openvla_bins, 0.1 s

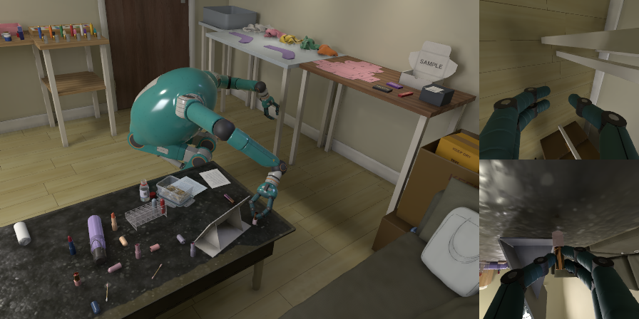R 71 233 1531, -44 84 -32, 86 31 -40, 7, tips 0 -13 145, 12 12 147, -12 12 147. L 233 -297 2427, 43 70 57, 77 -62 18, 27, tips 0 23 145, 12 -21 146, -12 -21 146. Base. Camera 1438, 6 -86 -51

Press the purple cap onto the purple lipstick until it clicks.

128 127 128 128 128 128 0 128 128 128 128 128 128 128 127 127 128 128 128 128 128 128 56 128 128 128 128 128 128 128 128 128 128 128 128
